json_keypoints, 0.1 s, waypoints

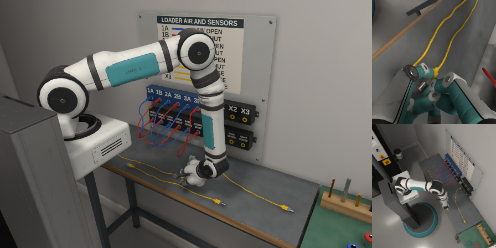R 437 -103 910, 25 70 -67, 96 -8 28, 17, tips 0 -14 146, -14 4 120, 15 22 108, -5 8 149, 20 7 92. Base. Camera -322 -642 1646, 73 51 -46, 56 -83 -4
{"arm": {"points": [406.0, -186.6, 990.1, 418.7, -101.1, 904.8, 454.4, -104.1, 915.2], "thumb": [0.0, -13.5, 145.7], "index": [-13.7, 3.8, 120.4], "middle": [15.5, 22.2, 108.2], "ring": [-4.9, 8.0, 148.8], "little": [20.0, 6.7, 91.7]}, "base": [0.0, 0.0, 0.000]}

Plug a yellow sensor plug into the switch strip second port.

{"arm": {"points": [407.4, -228.9, 991.0, 427.5, -144.1, 907.8, 449.3, -146.0, 914.2], "thumb": [0.0, -6.0, 141.2], "index": [-14.1, 4.2, 118.5], "middle": [15.5, 22.3, 108.1], "ring": [0.0, -4.7, 141.5], "little": [20.1, 6.8, 93.3]}, "base": [0.1, 0.0, 0.000]}
